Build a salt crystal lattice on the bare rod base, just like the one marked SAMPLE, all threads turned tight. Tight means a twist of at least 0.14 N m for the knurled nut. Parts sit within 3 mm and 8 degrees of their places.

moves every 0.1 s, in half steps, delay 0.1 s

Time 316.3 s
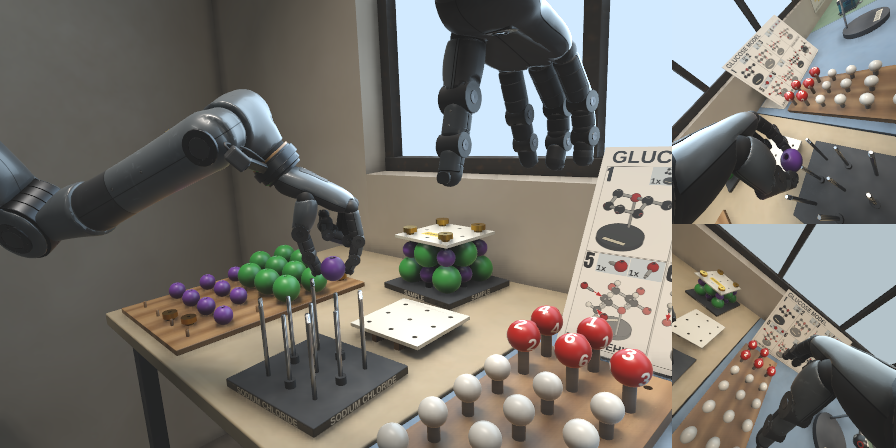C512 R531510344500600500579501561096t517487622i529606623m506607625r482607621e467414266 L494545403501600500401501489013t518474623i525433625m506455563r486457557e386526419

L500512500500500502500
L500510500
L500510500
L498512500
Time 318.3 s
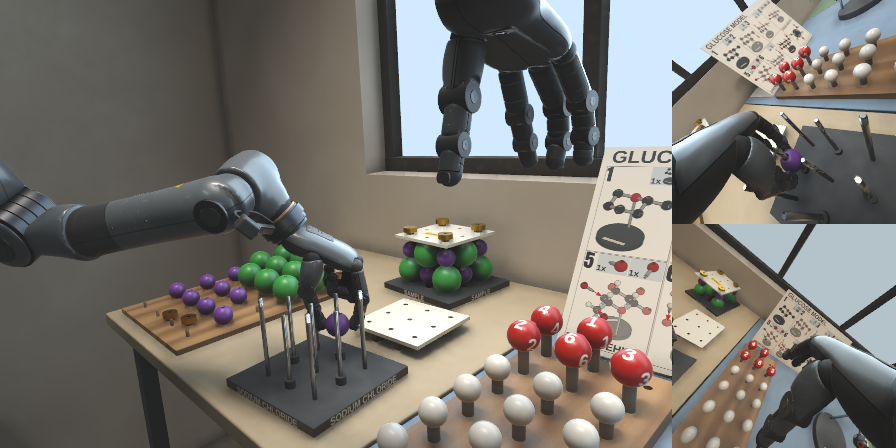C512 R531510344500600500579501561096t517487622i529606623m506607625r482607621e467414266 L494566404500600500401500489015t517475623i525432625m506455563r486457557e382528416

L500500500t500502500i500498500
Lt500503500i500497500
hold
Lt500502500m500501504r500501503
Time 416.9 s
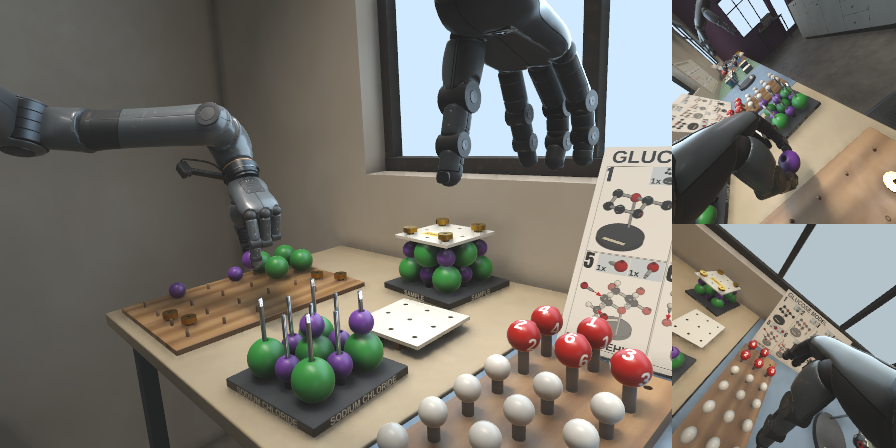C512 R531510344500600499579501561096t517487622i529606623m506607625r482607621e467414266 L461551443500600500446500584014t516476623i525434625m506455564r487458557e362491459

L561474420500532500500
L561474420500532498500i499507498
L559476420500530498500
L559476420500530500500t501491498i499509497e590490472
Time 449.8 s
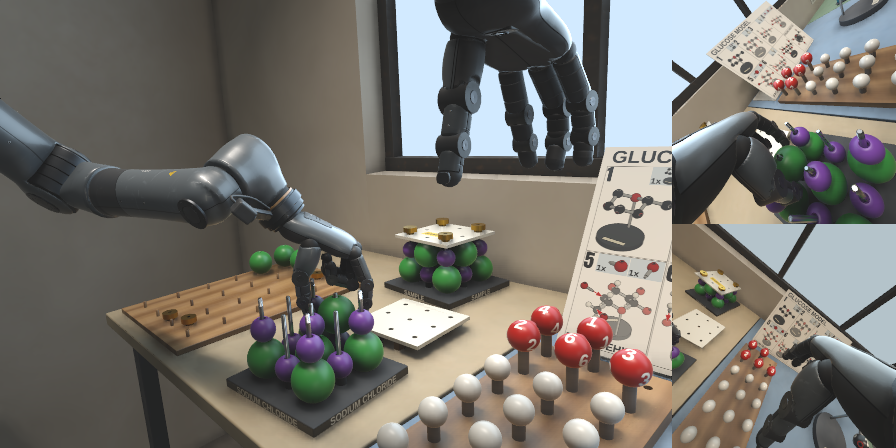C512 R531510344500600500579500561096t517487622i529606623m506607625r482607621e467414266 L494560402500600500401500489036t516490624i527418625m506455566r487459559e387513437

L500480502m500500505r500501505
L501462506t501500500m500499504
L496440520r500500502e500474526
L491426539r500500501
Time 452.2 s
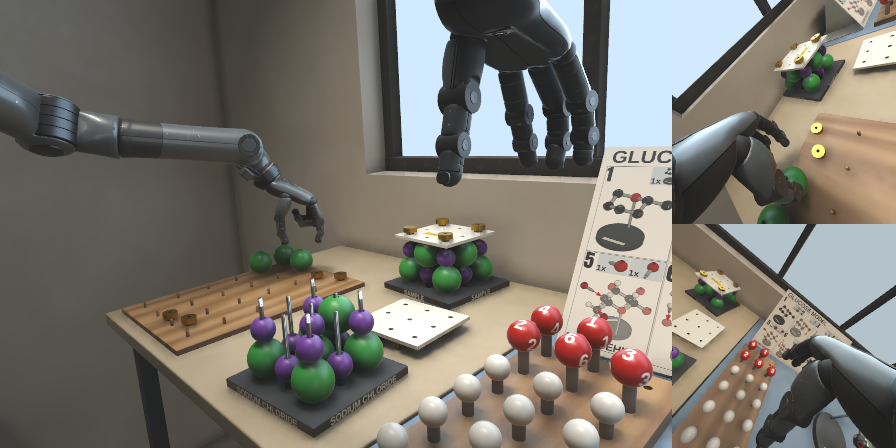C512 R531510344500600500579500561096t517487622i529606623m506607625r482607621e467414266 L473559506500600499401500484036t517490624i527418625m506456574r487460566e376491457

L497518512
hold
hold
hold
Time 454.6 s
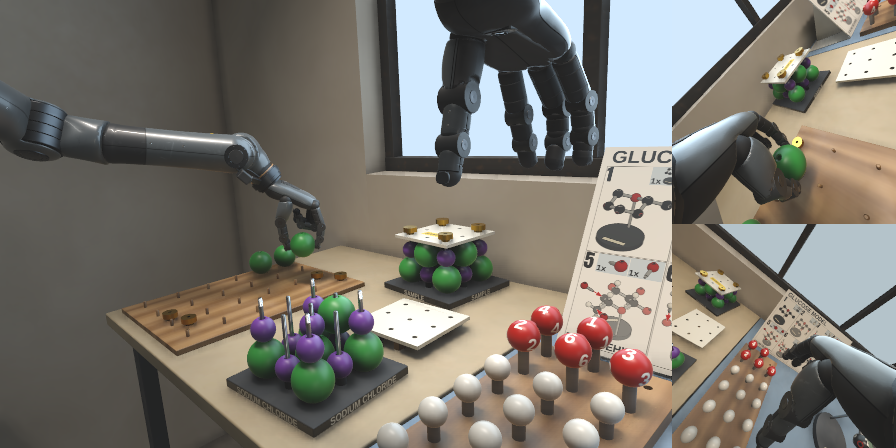C512 R531510344500600500579501561096t517487622i529606623m506607625r482607621e467414266 L476557487500600501401500485027t516485624i526426625m506456566r487459558e368493458

L519476392498502502500
L518474390m500499499r500499499
L519474392500502500500
L519474392
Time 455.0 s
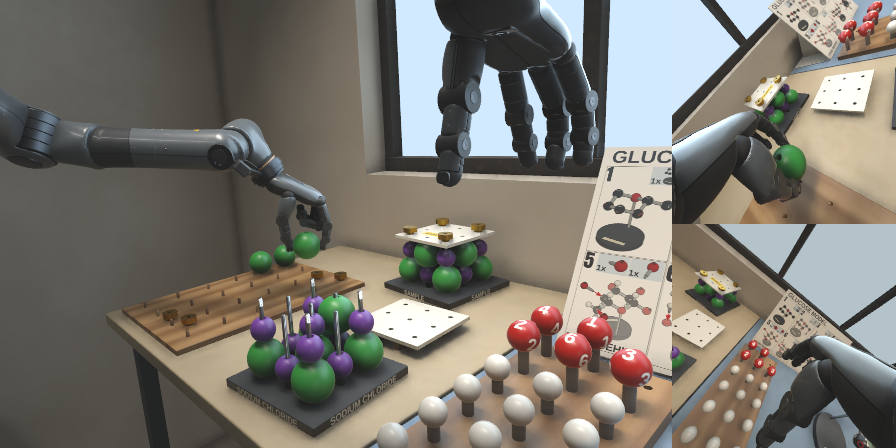C512 R531510344500600499579501561096t517487622i529606623m506607625r482607621e467414266 L481552463499600500401500486027t516485624i526426625m506455564r487458557e367496456

L519474394500502500500
L519476394e529514489
L519476392498502500500
L518474390498504500500
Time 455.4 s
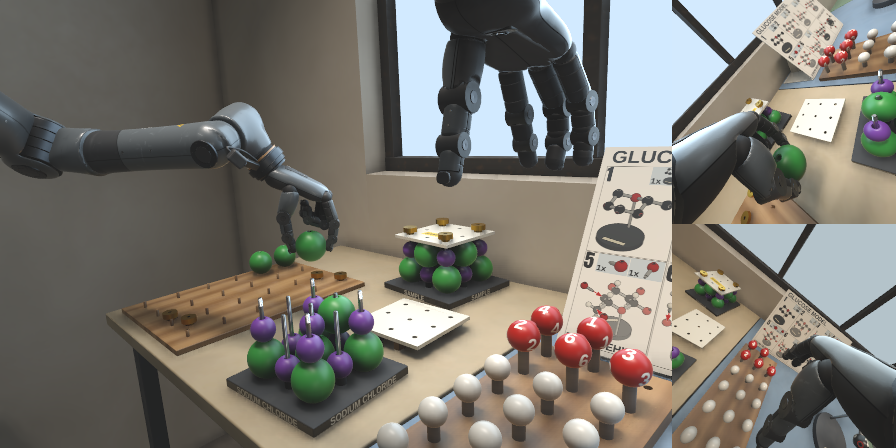C512 R531510344500600500579500561096t517487622i529606623m506607625r482607621e467414266 L485547440500600501401500487028t516485624i526426625m506455563r486458556e372500453

L518474390
L519474392
L519474394500502502500
L519474392t504483497
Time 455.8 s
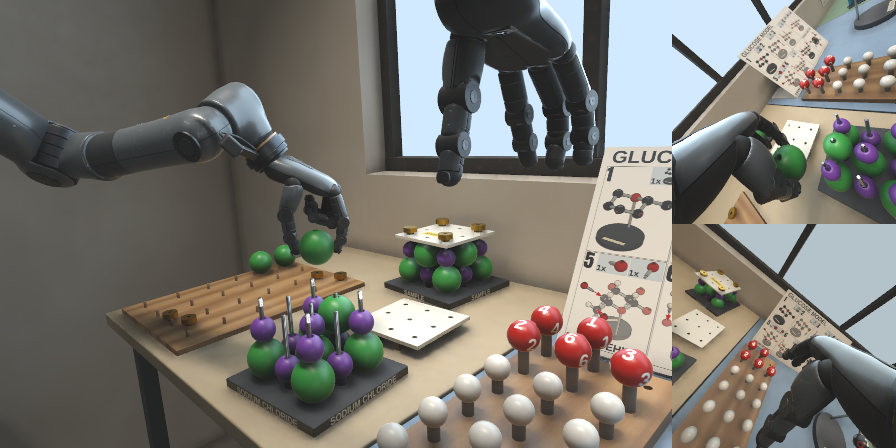C512 R531510344500600499579501561096t517487622i529606623m506607625r482607621e467414266 L489541417500600500401500488028t516485624i526426625m506455563r486458556e381504448

L519478394500502500500
L517492398e555506461
L514510410
L509528443
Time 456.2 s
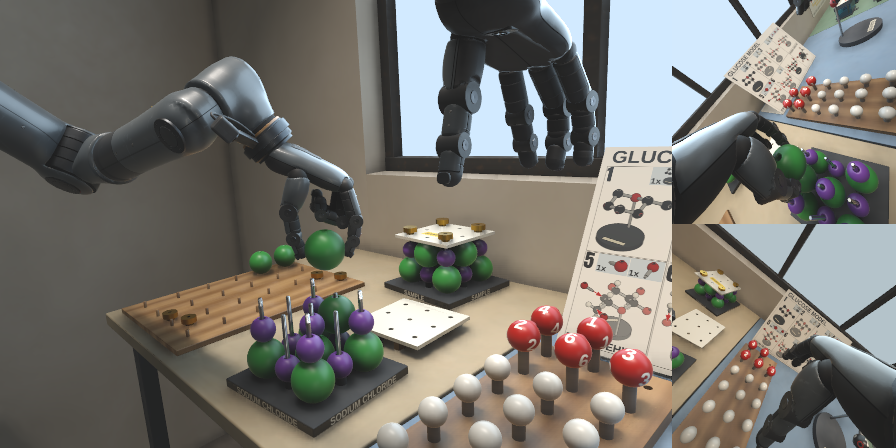C512 R531510344500600499579501561096t517487622i529606623m506607625r482607621e467414266 L493537394500600500401500489028t517485623i526426625m506455563r486458556e394507440

L504538476
L500528496
hold
hold
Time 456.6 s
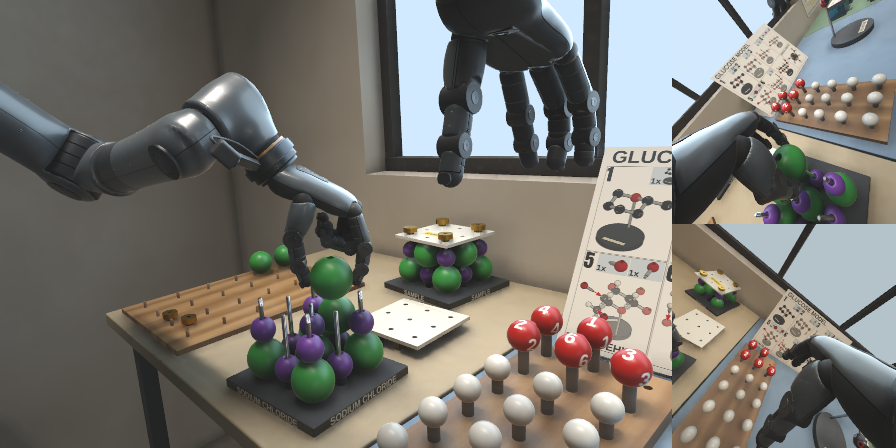C512 R531510344500600500579501561096t517487622i529606623m506607625r482607621e467414266 L494543386499600500401499489028t517485623i526426625m506455563r486458556e397509436

hold
hold
L502504500
L502508502
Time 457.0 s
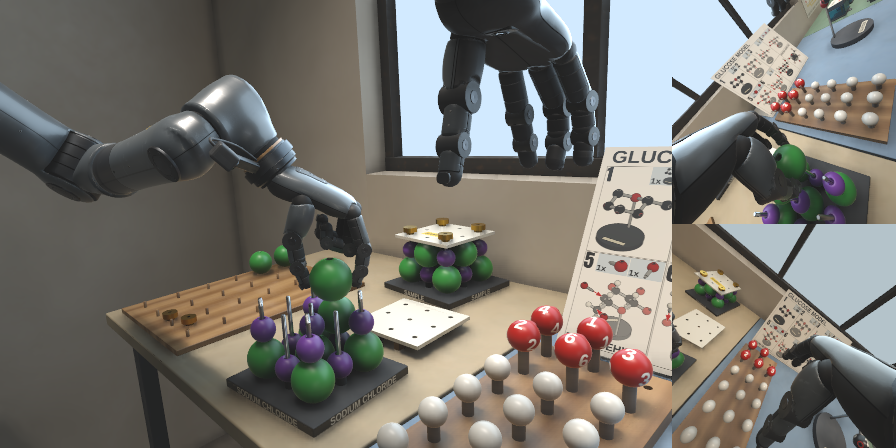C512 R531510344500600500579500561096t517487622i529606623m506607625r482607621e467414266 L494543387500600500401500489028t517485623i526426625m506455563r486458556e397509436

L502510502
L502510500
L502510498
L502510498
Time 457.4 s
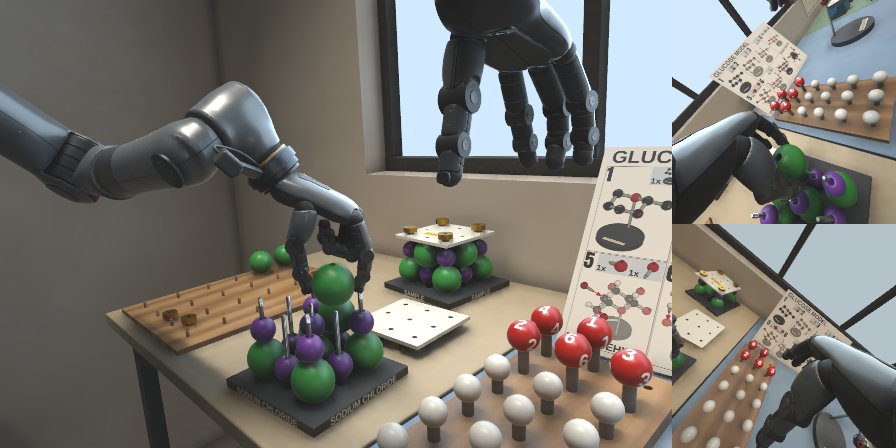C512 R531510344500600500579501561096t517487622i529606623m506607625r482607621e467414266 L495545387500600500401500489028t517485623i526426625m506455563r486458556e397510435

L500510500
L498512502
L498512502
L500510500
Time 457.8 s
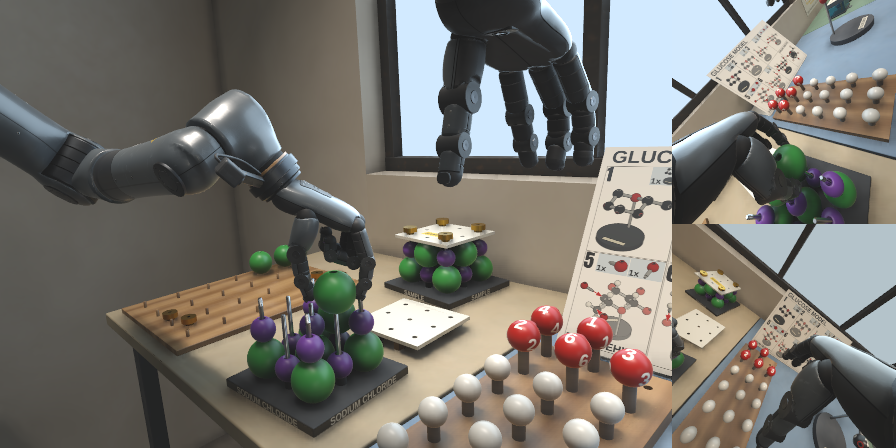C512 R531510344500600500579501561096t517487622i529606623m506607625r482607621e467414266 L495548387500600500401500489028t517485623i526426625m506455563r486458556e396510435

L500506498
hold
L500500500
hold
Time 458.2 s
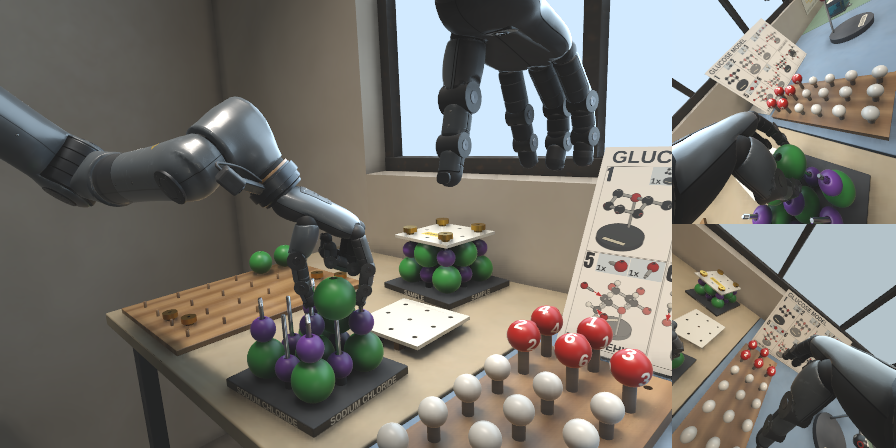C512 R531510344500600500579501561096t517487622i529606623m506607625r482607621e467414266 L495549387500600500401500489028t517485623i526426625m506455563r486458556e396511435

L500502500
L500522500
L500544500t503488498i499513497
L500552500t501496500i500504500
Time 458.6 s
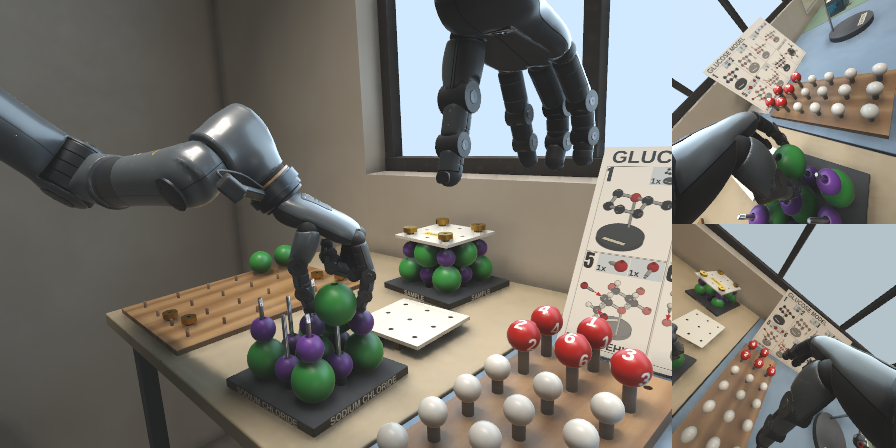C512 R531510344500600500579500561096t517487622i529606623m506607625r482607621e467414266 L495553387499600500401499489028t517485623i526426625m506455563r486458556e396511434

L500546500t500501500i500499500e493510495
L498530500i500498500e496504500
Lt500501500i500498500
Lt500502500i500498500
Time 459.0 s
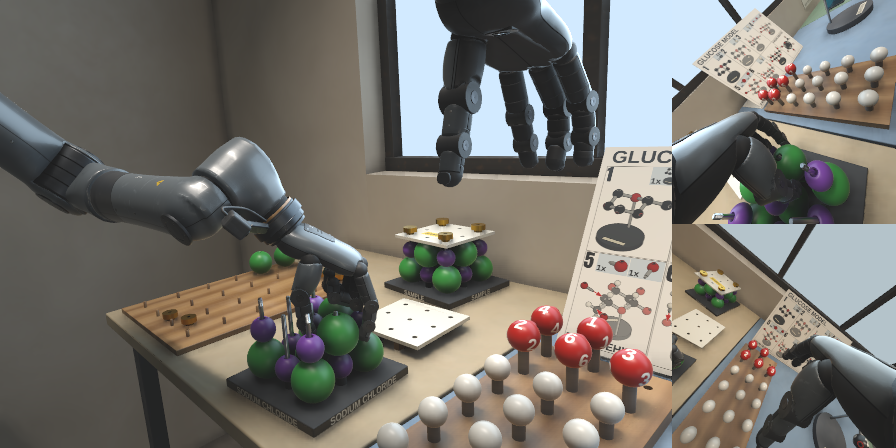C512 R531510344500600500579501561096t517487622i529606623m506607625r482607621e467414266 L495561387500600500401500489031t517487623i526423625m506455563r486458556e394513433

Lt500505500i501494500m500501502r500501502
Lt500504500m500501505r500501505
Lt500501500m500500506r500500506
L500496500i500499500m500500506r500501506
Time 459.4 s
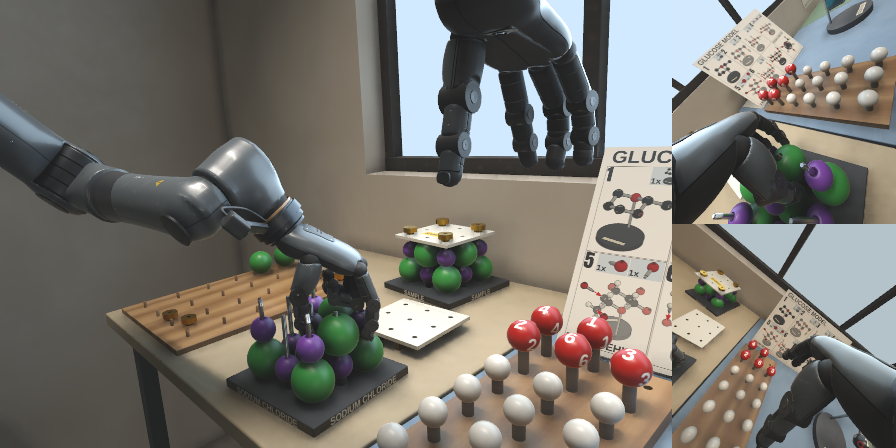C512 R531510344500600500579500561096t517487622i529606623m506607625r482607621e467414266 L495561387500600500401500489037t517491624i527418625m506456566r487459560e394513433

L500480500m500500506r500501505
L500460502m500501505r500500502
L497434508r500500503
L492418521m500500502
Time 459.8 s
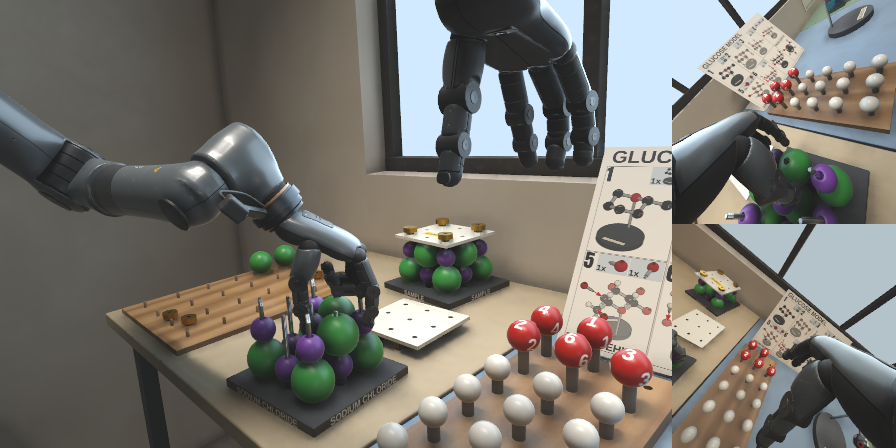C512 R531510344500600500579501561096t517487622i529606623m506607625r482607621e467414266 L495555387500600500401500489036t517490624i527418625m506456574r487459565e395512434

L482436550500504500500
L471470583500508500500
L463498602500508500500e433476556
R498498504 L461508606500508500500e429472555
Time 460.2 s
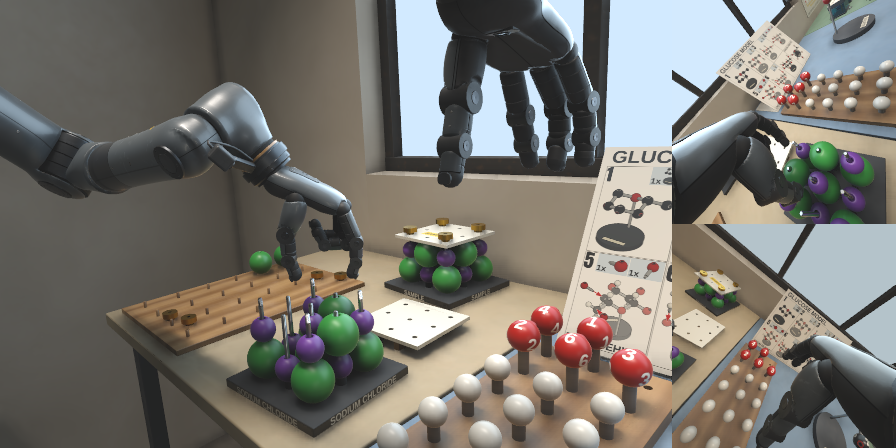C512 R531510344500600500579501561096t517487622i529606623m506607625r482607621e467414266 L490544400500600500400500493036t517490624i527418625m506456575r487459567e390508442

L461514606500508500500
R500500498 L465516601500508500500
L465514601500508500500
L463514604500508500500
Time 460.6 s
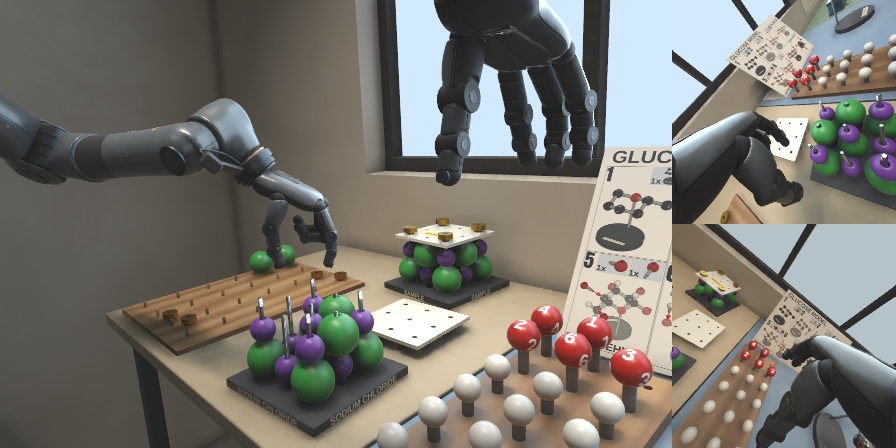C512 R531510344500600500579501561096t517487622i529606623m506607625r482607621e467414266 L482547422501600500400501499036t517490624i527418625m506456575r487459567e374502452

R500500500 L463514604500506500500
L463514604500506500500
L463514604500508500500
L463514604500508500500
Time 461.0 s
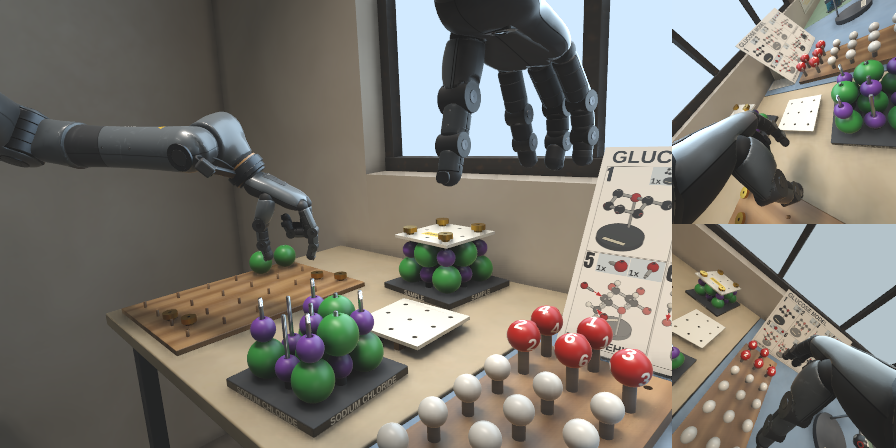C512 R531510344500600500579500561096t517487622i529606623m506607625r482607621e467414266 L474550444501600500400501505036t517490624i527418625m506456575r487459567e362495457

L463514606500508500500
L463514604500508500500
L463514604500506500500
L463514604500506500500
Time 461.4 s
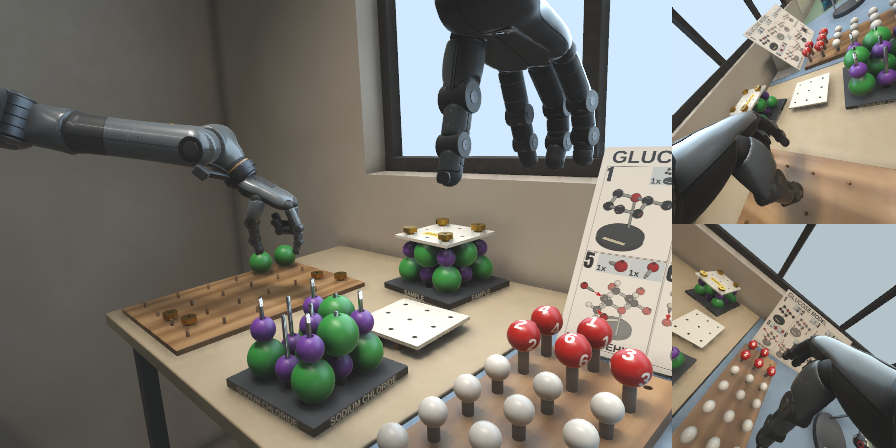C512 R531510344500600500579500561096t517487622i529606623m506607625r482607621e467414266 L466553467501600500401501511036t517490624i527418625m506456575r487459567e355487460

L463514604500508500500e501480506
L463514602500508500500
L463512604500508500500
L465514601500508502500
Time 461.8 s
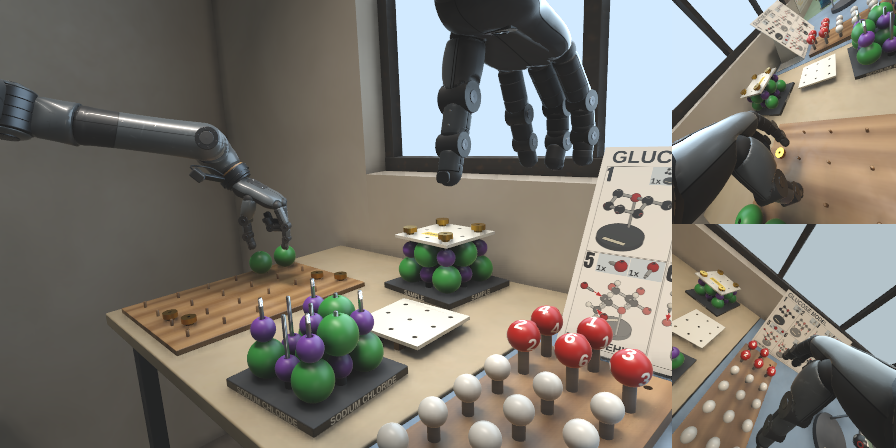C512 R531510344500600500579500561096t517487622i529606623m506607625r482607621e467414266 L458556489501600500401501516036t517490624i527418625m506456575r487459567e355484461

L465514601502508502500
L468514593502508500500
L475522562
L487526531
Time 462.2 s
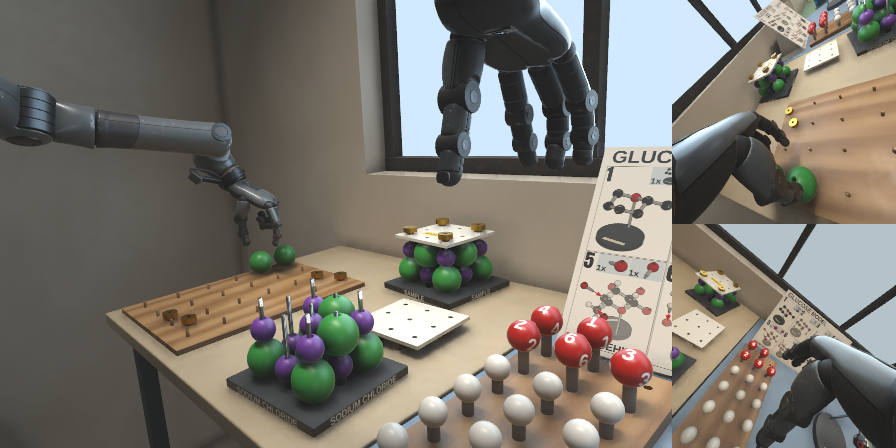C512 R531510344500600500579500561096t517487622i529606623m506607625r482607621e467414266 L451559509501600500402501522036t517490624i527418625m506456575r487459567e363486461

L495518512502502502500
hold
L500500500
hold
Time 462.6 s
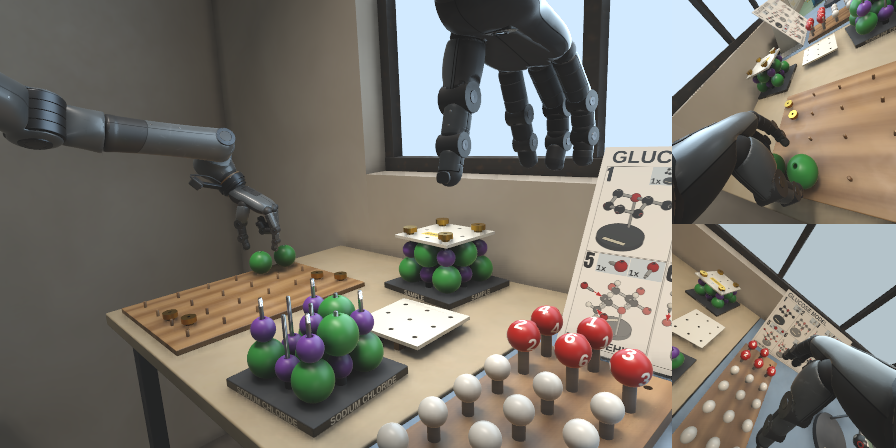C512 R531510344500600500579500561096t517487622i529606623m506607625r482607621e467414266 L450563512501600500403500523036t517490624i527418625m506456575r487459567e368488460

L498504500
L498518500
L498534498t500498500i500502500
L500540498t500496500i500504500
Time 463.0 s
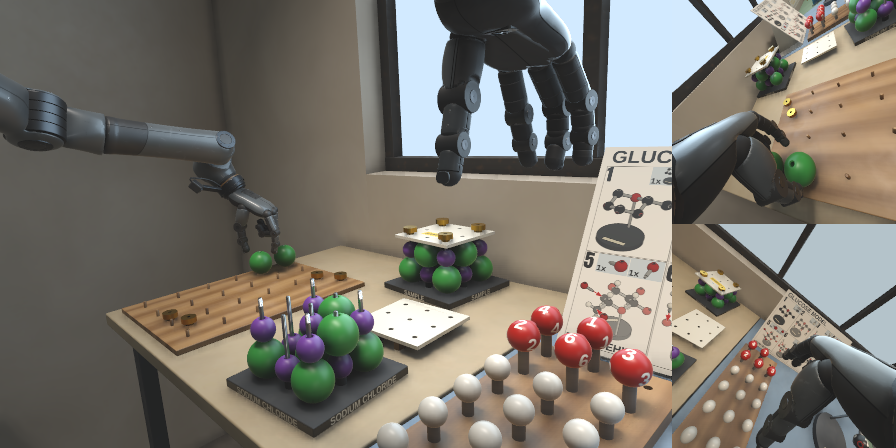C512 R531510344500600500579500561096t517487622i529606623m506607625r482607621e467414266 L449565512500600500403500523036t517490624i527418625m506456575r487459567e368489460

L500538498t500496500i500504500
L500524500t500496500i500505500
L500508500t500497500i500505500
Lt500502500i500506500
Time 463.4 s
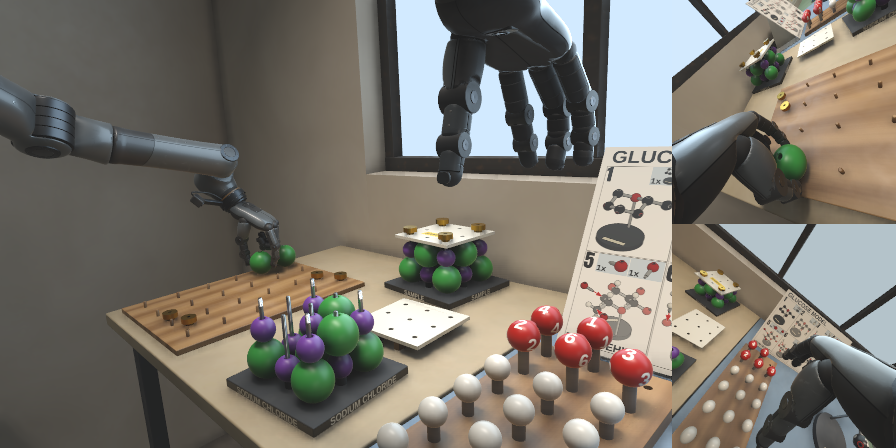C512 R531510344500600500579501561096t517487622i529606623m506607625r482607621e467414266 L449572512500600500403500523030t517486624i526422625m506456575r487459567e372492458

Lt500496500i499505499m500500499r500500499
Lt501488499i499510498m500500497r500500497
Lt501481498i499513497
L500496500m500500497r500500497
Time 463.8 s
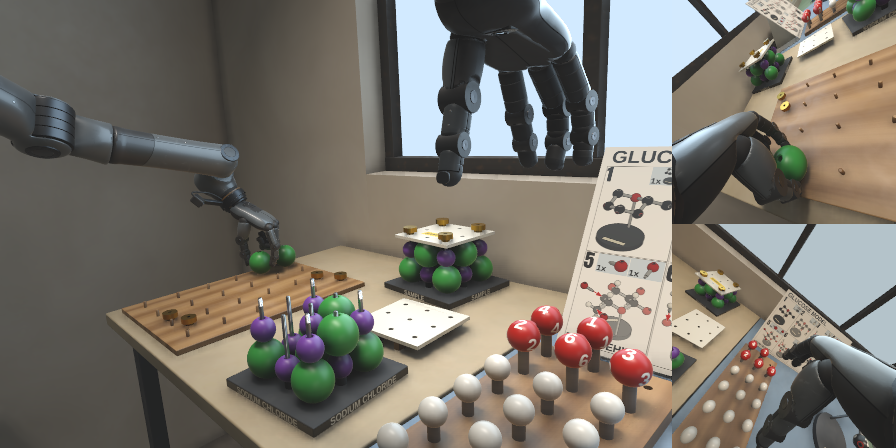C512 R531510344500600500579501561096t517487622i529606623m506607625r482607621e467414266 L449572511500600500403500523029t516486624i526425625m506456573r487459565e372492458

L500482500t502482497i499516496m500500497r500500497
L502466496m500500497r500500497
L504454482500504500500m500500497r500500497e467478515
L509452461498510500500e463474513
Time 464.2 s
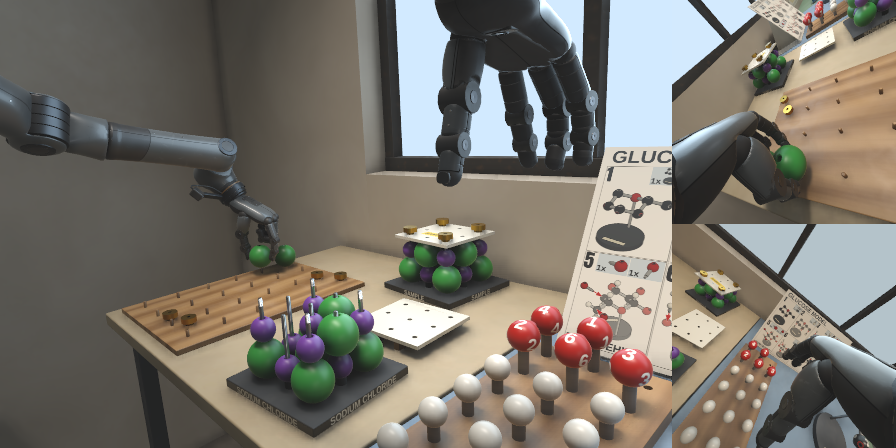C512 R531510344500600500579501561096t517487622i529606623m506607625r482607621e467414266 L450567511500600500403500523027t515485624i526425625m506456569r487459561e370491459

L516462434498520500500i499516497m500500497r500500497e467480509
L522474414500528500500
L526480403500532500500t504483498m500500497r500499498
L527478401498532500500
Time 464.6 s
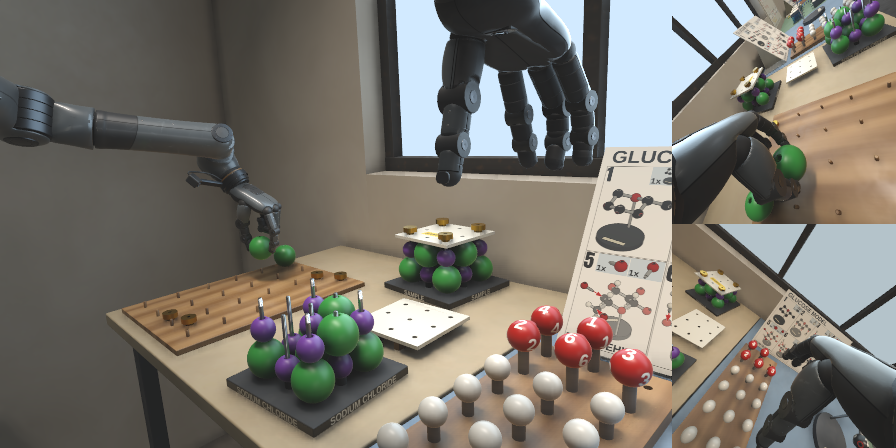C512 R531510344500600500579501561096t517487622i529606623m506607625r482607621e467414266 L454559496500600501408500539027t515485623i526425625m506456566r487459558e362487461

L527478399498532500500
L525480401500532500500t503483497m500499498r500499499
L525480401500532500500e510496501
L527478401498532500500e520496502
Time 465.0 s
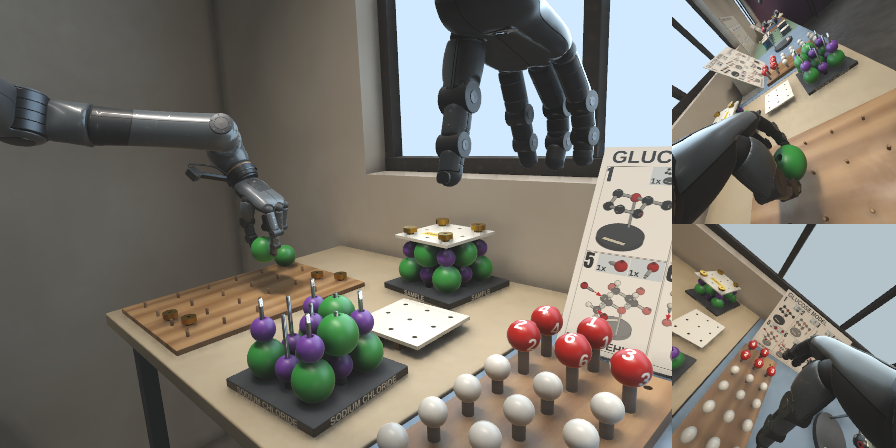C512 R531510344500600500579501561096t517487622i529606623m506607625r482607621e467414266 L459555475500600501420500560028t516485624i526425625m506455564r487458557e361486461

L527478401498532500500e522500500
L525480399498532500500e526504498
L527478401500530500500e532504497
L525480401500530500500e538504497
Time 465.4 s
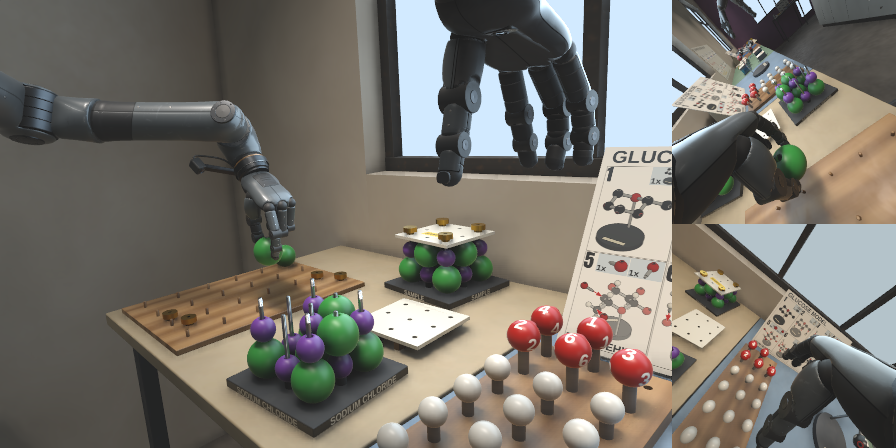C512 R531510344500600500579501561096t517487622i529606623m506607625r482607621e467414266 L465551453500600500436500577028t516485623i526425625m506455563r486458557e365486461

L525480399498532500500
L525478401498532500500
L527478401500532500500
L527478401500532502500
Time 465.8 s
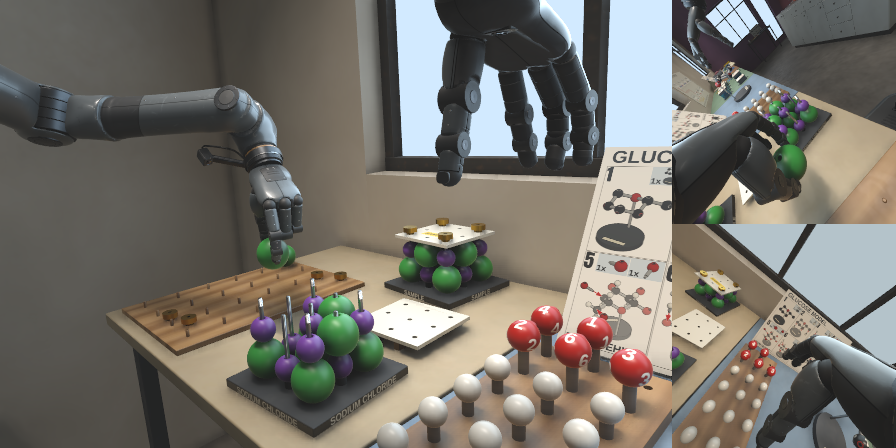C512 R531510344500600499579501561096t517487622i529606623m506607625r482607621e467414266 L471546432500600500456500590028t516485623i526425625m506455563r486458557e374487460

L525480401500530500500
L526478403500530500500
L522482410500530500500
L521486422498528500500e558494477
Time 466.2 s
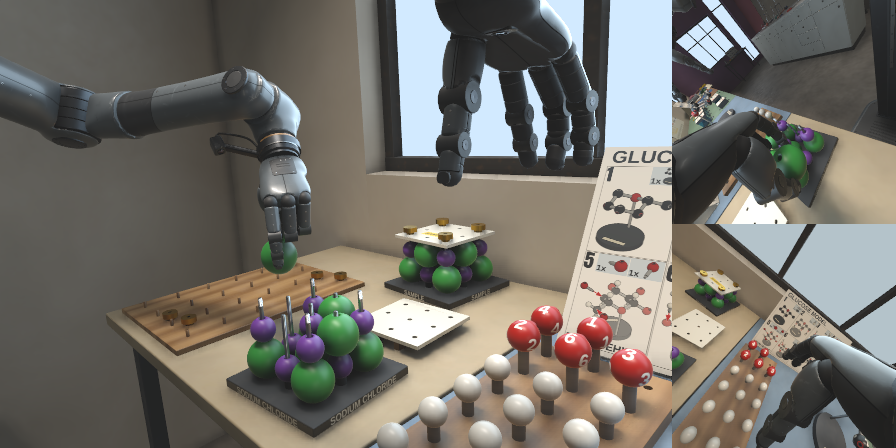C512 R531510344500600499579501561096t517487622i529606623m506607625r482607621e467414266 L477542411499600501477499597028t516485623i526425625m506455563r486458557e387489456

L513502447498518500500e540500480
L507514471e519506486
L501514488
hold
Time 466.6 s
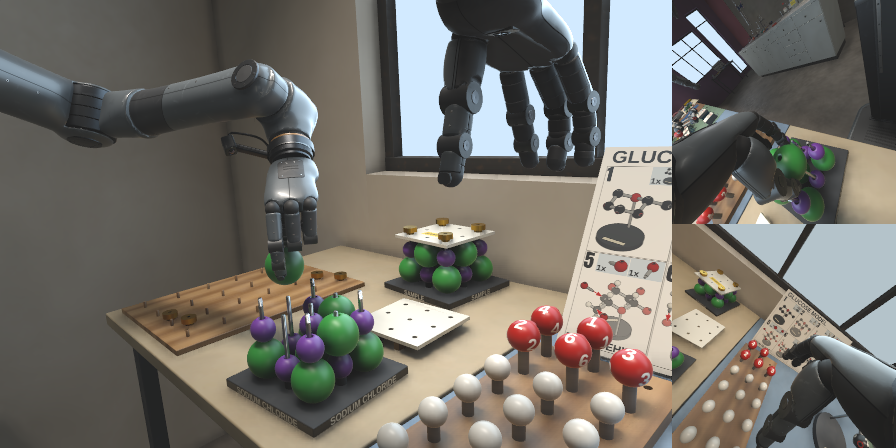C512 R531510344500600500579501561096t517487622i529606623m506607625r482607621e467414266 L479543401499600500488500599028t516485623i526425625m506455563r486458557e396489451

hold
hold
hold
L502504500500502500500
L502508500
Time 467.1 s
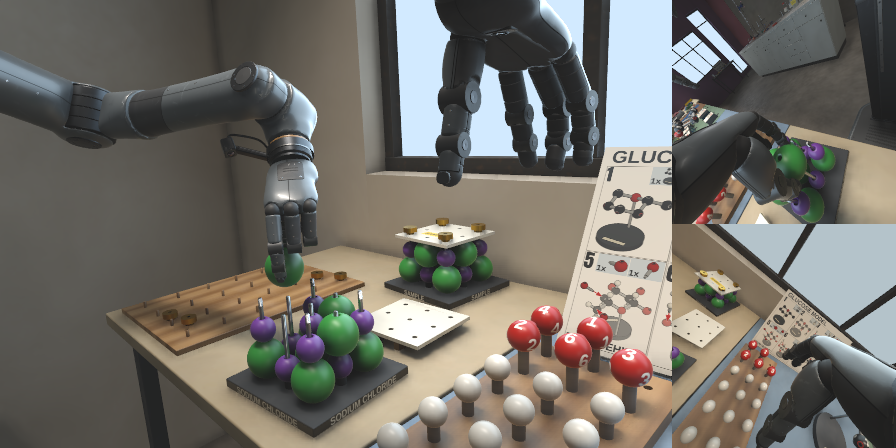C512 R531510344500600500579501561096t517487622i529606623m506607625r482607621e467414266 L479543401499600500488500599028t516485623i526425625m506455563r486458557e396489451

L500510500
L500512500502502498500
L500512500
L500510500
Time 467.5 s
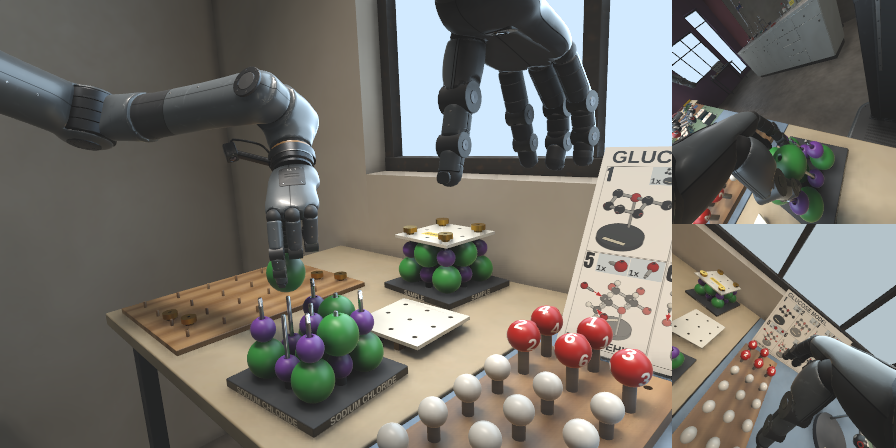C512 R531510344500600500579501561096t517487622i529606623m506607625r482607621e467414266 L480545401500600500490500599028t516485623i526425625m506455563r486458557e396490450

L500510500
L500512498
L500512498
L498510500
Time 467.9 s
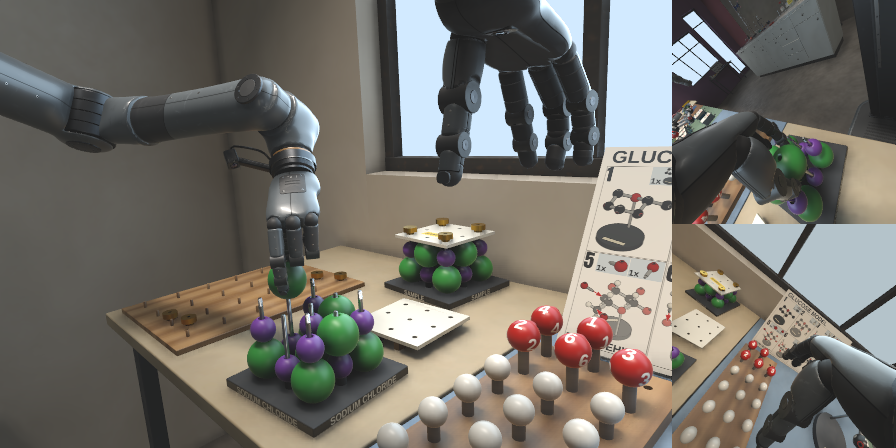C512 R531510344500600500579501561096t517487622i529606623m506607625r482607621e467414266 L480548401500600501490499599028t516485623i526425625m506455563r486458557e397491450

L498506500
L500502500
hold
hold
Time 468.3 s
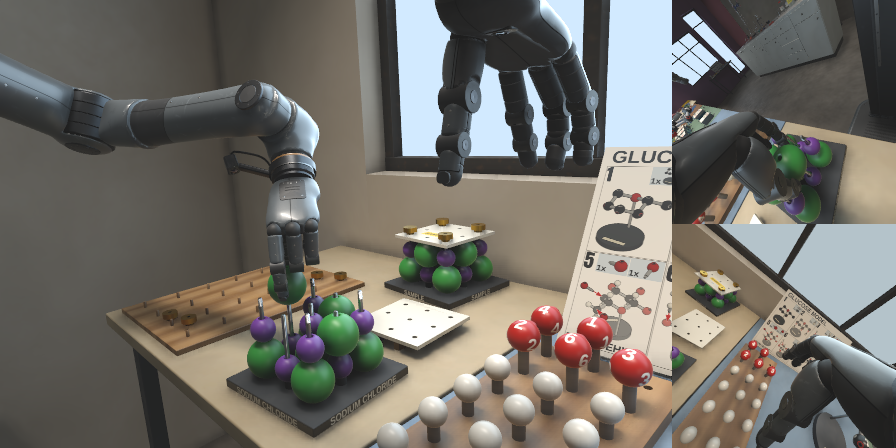C512 R531510344500600500579501561096t517487622i529606623m506607625r482607621e467414266 L480549401500600501490499599028t516485623i526425625m506455563r486458557e396492450

L500512500
L500524500
L498538500
L500544500t502487499i499512498
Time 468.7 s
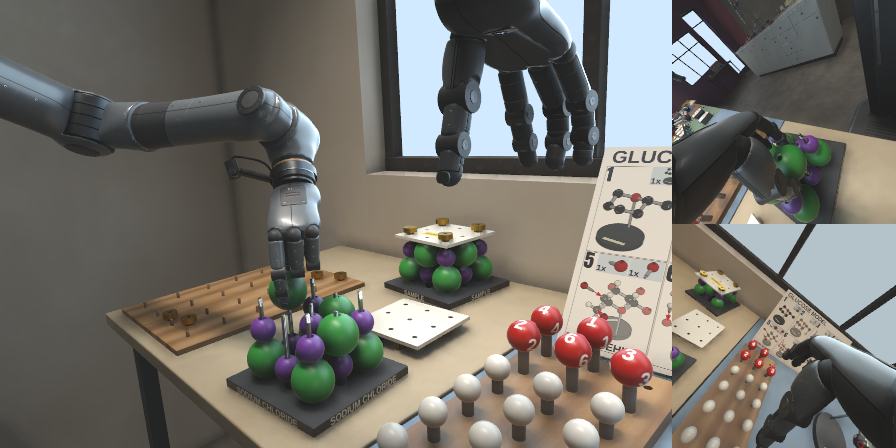C512 R531510344500600500579500561096t517487622i529606623m506607625r482607621e467414266 L480552401500600501490499599028t516485623i526425625m506455563r486458557e397493449

L500542500t501496500i500504500
L500528500t500501500i500499500
L500514500t500501500i500499500
Lt500502500i500499500
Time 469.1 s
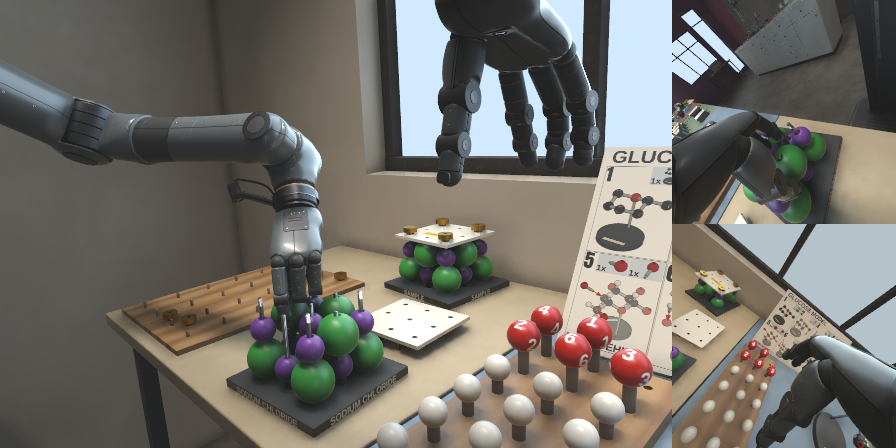C512 R531510344500600500579501561096t517487622i529606623m506607625r482607621e467414266 L480560401500600501490499599030t517486624i526424625m506455563r486458557e397496447

Lt500502500i500498500
Lt500505500i501494500m500501502r500501501
Lt500503500i500495500m500501506r500501505
Lt500501500r500501505
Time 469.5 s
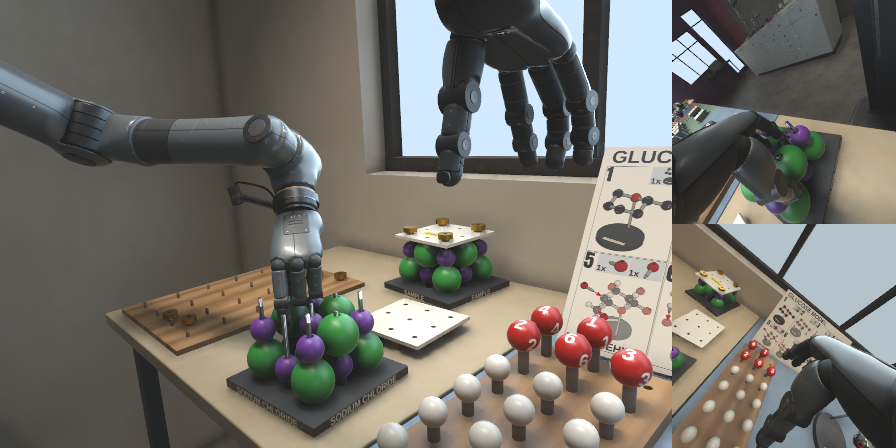C512 R531510344500600500579500561096t517487622i529606623m506607625r482607621e467414266 L480561401500600501490499599034t516489624i526421625m506455563r487458557e397496447

L498498500m500500506r500501506
L498482502m500500506r500501505
L499462506m500500505r500501504
L498444524
